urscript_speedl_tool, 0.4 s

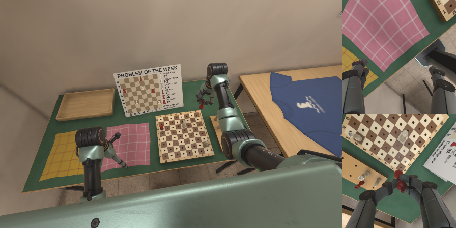R 188 634 488, -5 100 4, -74 -7 67, 2, tips 0 -9 144, 12 10 146, -12 9 146. L -273 671 185, 0 100 0, 80 0 -61, 126, tips 0 75 145, 12 -74 147, -12 -74 147. Base. Head -9 57. Camera 829, 0 84 54, 100 0 0

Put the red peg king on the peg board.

speedl(in_tool([0.137, 0.171, 0.012, -0.02, 0.02, -0.19]), a=5) # right
rq_move(255) # right
set_thumb([0.000, 0.000, 0.000]) # right
set_index([0.000, 0.000, 0.000]) # right
set_middle([0.000, 0.000, 0.000]) # right
speedl(in_tool([-0.001, -0.001, 0.000, 0.00, 0.00, 0.00]), a=5) # left
rq_move(0) # left
set_thumb([0.000, 0.000, 0.000]) # left
set_index([0.000, 0.000, 0.000]) # left
set_middle([0.000, 0.000, 0.000]) # left
set_base([0.000, 0.000, 0.000])
set_head([0.00, 0.00])
